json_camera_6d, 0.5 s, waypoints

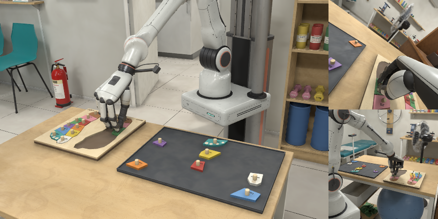R -173 57 1238, -1 91 41, -63 31 -71, 2, tips 22 53 177, 34 78 179, 9 75 179, -14 58 88, -30 57 79. Camera 588, -4 -91 -40
{"arm": {"position": [-0.173, 0.057, 1.238], "rotation": [0.779, 0.259, -0.572, -0.628, 0.313, -0.713], "gripper": 0.002, "thumb": [0.022, 0.053, 0.177], "index": [0.034, 0.078, 0.179], "middle": [0.009, 0.075, 0.179], "ring": [-0.014, 0.058, 0.088], "little": [-0.030, 0.057, 0.079]}}

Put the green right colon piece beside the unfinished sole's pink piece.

{"arm": {"position": [-0.172, 0.057, 1.238], "rotation": [0.774, 0.267, -0.574, -0.633, 0.307, -0.711], "gripper": 0.016, "thumb": [0.022, 0.047, 0.177], "index": [0.034, 0.085, 0.179], "middle": [0.009, 0.085, 0.179], "ring": [-0.014, 0.058, 0.091], "little": [-0.030, 0.056, 0.081]}}
